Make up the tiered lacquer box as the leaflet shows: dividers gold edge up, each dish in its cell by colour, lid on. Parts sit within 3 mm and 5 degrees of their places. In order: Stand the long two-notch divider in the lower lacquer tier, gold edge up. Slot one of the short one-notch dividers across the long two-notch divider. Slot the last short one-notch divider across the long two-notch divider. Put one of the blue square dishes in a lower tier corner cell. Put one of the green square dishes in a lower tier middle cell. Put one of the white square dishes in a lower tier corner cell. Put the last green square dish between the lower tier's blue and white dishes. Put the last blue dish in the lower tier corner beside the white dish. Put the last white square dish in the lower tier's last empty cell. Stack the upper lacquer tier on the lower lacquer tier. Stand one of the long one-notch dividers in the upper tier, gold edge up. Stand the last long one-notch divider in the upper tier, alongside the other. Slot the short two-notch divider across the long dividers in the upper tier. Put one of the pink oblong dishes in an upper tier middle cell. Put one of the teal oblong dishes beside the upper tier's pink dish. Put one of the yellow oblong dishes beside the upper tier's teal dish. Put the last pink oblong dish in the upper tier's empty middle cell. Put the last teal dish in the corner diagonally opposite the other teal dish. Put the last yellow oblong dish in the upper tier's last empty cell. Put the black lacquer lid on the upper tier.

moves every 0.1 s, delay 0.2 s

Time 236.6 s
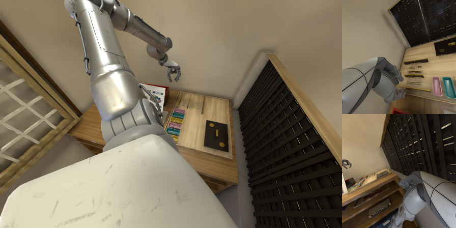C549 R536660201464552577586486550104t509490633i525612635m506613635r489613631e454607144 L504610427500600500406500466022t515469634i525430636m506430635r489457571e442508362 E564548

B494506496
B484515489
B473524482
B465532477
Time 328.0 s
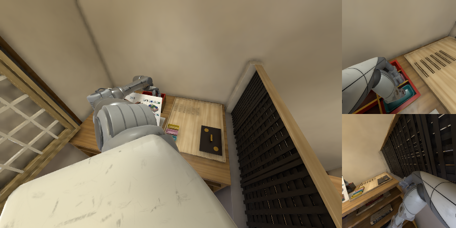C549 R536660201464552577586486550104t509490633i525612635m506613635r489613631e454607145 L473664435531589466462479410014t516467634i523437634m506437632r489456571e419592350 E564548

L501492499i502496502
L502480499t500496499i502498501m501497502r500500499
L513477494500500501500t501490498i500503499m500503499r500500497
L528482487501499503500t501484496i499507498m499507498
L539489482502499505500t500502501i500501500m500501501r500500501
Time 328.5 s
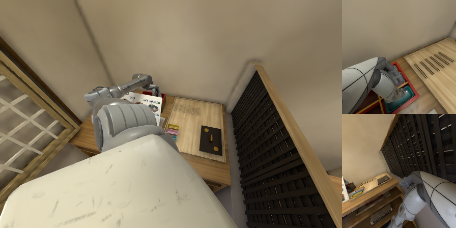C549 R536660201464552577586486550104t509490633i525612635m506613635r489613631e454607144 L475658434531589466462478410013t516463633i525434635m507434634r489456570e416589349 E564548

L545494479502500506500t499504502m500499501
L547498476502500507500t498509503m500497502
L545499473502499507500
L540499467502499507500m500499500
